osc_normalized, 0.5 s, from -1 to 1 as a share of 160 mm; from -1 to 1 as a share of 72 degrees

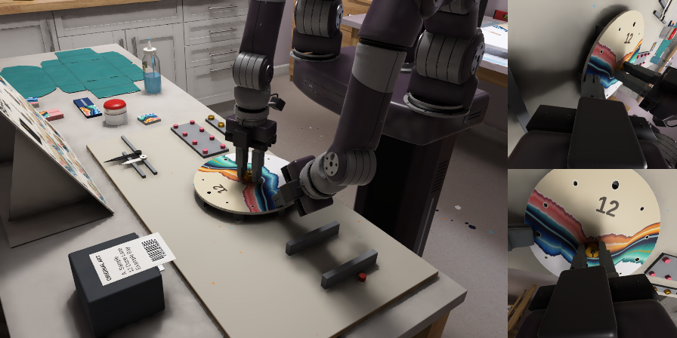R 392 4 57, 1 0 -100, 46 -89 0, 25. L 392 118 54, 0 -71 -71, -1 -71 71, 2. Base. Camera 862 685 562, -50 -70 -51, -83 56 3

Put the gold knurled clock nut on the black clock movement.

[-0.003, -0.014, -0.002, 0.011, 0.004, -0.814, 0.60, 0.000, 0.000, 0.000, 0.000, 0.000, 0.000, 0.87, 0.000, 0.000, 0.000]
